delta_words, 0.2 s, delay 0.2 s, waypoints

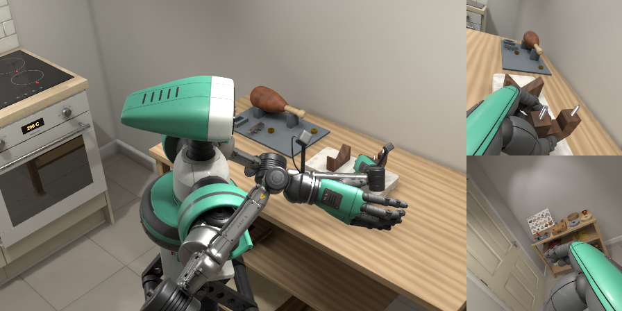R 255 791 998, 81 38 45, 51 -8 -86, 96, tips 15 -12 123, 21 106 124, 4 106 125, -13 107 122, -28 104 102. L 412 1217 1702, 57 54 62, 71 6 -70, 19, tips 14 -29 124, 20 -63 125, 4 -63 125, -13 -62 122, -28 -59 109. Base. Camera 1325, -3 56 83, 100 6 0

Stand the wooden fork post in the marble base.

R right 0 L down 11 tipaway 0 close 14t500498500i500500500m500500500l500500500 B500500499
